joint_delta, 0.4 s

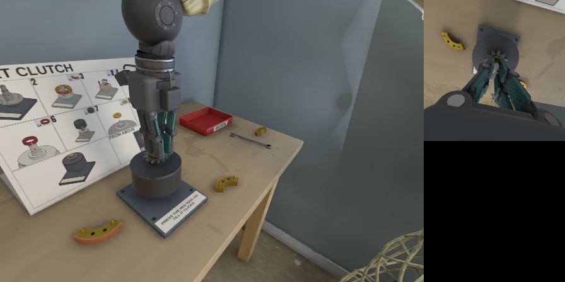R joints 128 30 29 90 -51 -57 -100, 828 -285 152, 0 -1 -100, -77 -64 1, 12. Torso joints 669. Camera 804 76 375, -20 -84 -50, -98 18 10

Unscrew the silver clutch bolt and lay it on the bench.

R497513516501489488414497
